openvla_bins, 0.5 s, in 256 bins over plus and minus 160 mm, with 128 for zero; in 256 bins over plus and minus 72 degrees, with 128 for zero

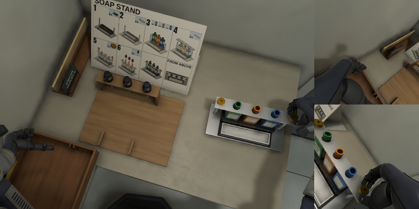R 464 42 966, 1 36 93, -17 -92 36, 19, tips 14 30 124, 24 65 125, 6 63 125, -9 40 61, -21 40 56. L -367 110 896, 60 -2 80, 75 36 -56, 96, tips 15 12 123, 21 -106 124, 4 -106 125, -13 -107 122, -28 -104 102. Base. Camera 1072, -1 -35 -94

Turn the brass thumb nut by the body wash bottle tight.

128 127 128 130 163 220 10 128 128 128 128 128 128 128 128 128 128 128 126 128 129 126 128 128 128 128 128 128 255 128 128 128 128 128 128 128 128 128 128 128 128 128 128 128 128 128 128
